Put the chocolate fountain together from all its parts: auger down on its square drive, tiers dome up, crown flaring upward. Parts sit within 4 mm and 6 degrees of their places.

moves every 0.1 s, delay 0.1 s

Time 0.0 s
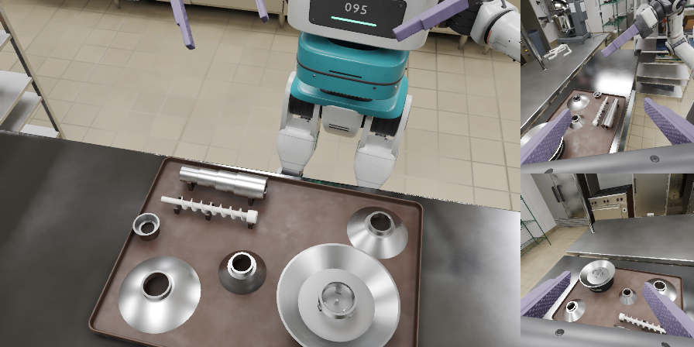C552 R484628426526548416406533490128e424651510 L552625436414549484482501598128e649648415

hold
R499505496
R496512490501501499500
R494520487504504497500
R492527487508507494460
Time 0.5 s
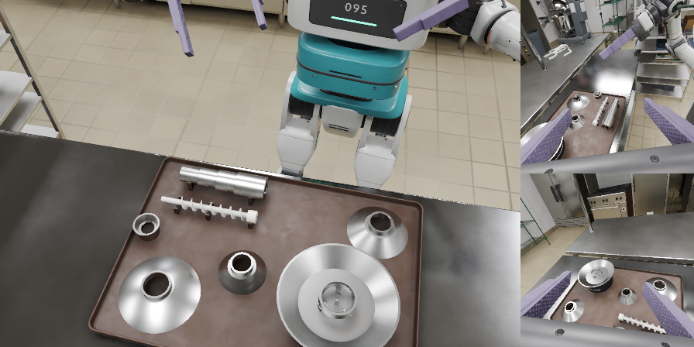C552 R483633422525550417407536494128e424653510 L552625436414549484482501598128e649648415

R493529488510510491460
R493528490512511490460
R493527492512511491460
R494526492512511491478
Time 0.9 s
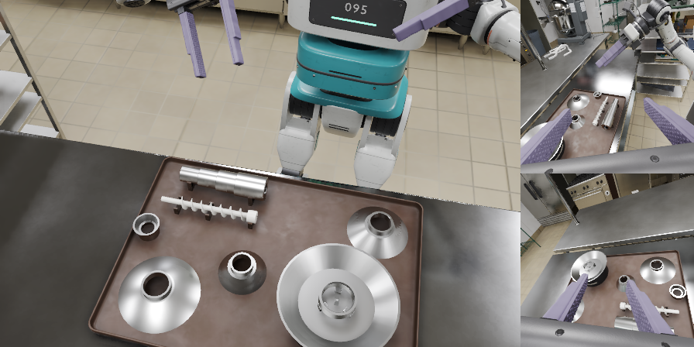C552 R480646418520561423413548515048e424655507 L552625436414549484482501598128e649647415

R494526492512511490500
R494526493512511490500
R494527493512511491500
R495526493512511491500
